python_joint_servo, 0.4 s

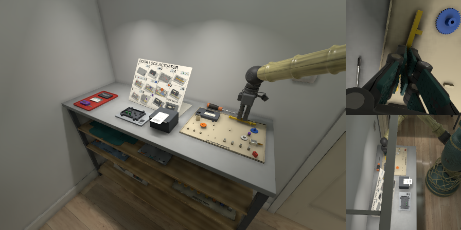R joints 150 46 11 97 -52 -64 147, 717 -510 43, 0 0 -100, -74 68 0, 4. Torso joints 482. Base. Camera 138 -17 490, 82 -14 -55, -17 -98 0
arm.servo_j([2.620, 0.800, 0.189, 1.700, -0.911, -1.110, 2.567])
arm.gripper.move(0.004)
torso.move(0.482)
base.move(0.000, 0.000, 0.000)

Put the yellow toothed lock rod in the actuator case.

arm.servo_j([2.682, 0.784, 0.224, 1.672, -0.875, -1.211, 2.519])
arm.gripper.move(0.000)
torso.move(0.483)
